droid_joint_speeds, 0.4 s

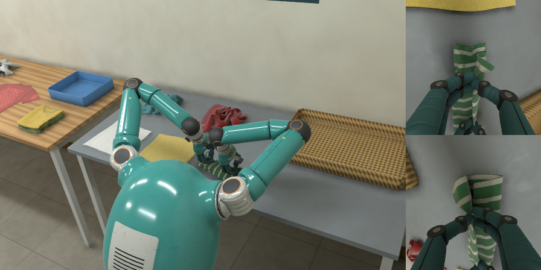R joints 132 54 -80 136 86 -92 -57, 398 -68 53, 37 -7 -93, -91 18 -37, 0, tips 0 -6 142, 12 5 144, -12 6 144. L joints 149 60 -100 137 -94 69 99, 414 59 59, 37 -7 -93, 91 -17 38, 0, tips 0 4 143, 12 -5 144, -12 -6 145. Torso joints 332. Base. Camera -777 -715 1153, 69 46 -56, 50 -86 -10

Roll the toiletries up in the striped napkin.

[0.03, -0.10, -0.04, 0.10, -0.08, -0.07, 0.19, 1.00, 0.000, 0.000, 0.000, 0.000, 0.000, 0.000, 0.000, 0.000, 0.000, 0.00, -0.02, -0.01, 0.17, -0.19, 0.03, 0.25, 1.00, 0.000, 0.000, 0.000, 0.000, 0.000, 0.000, 0.000, 0.000, 0.000, 0.001, 0.000, 0.000, 0.000]
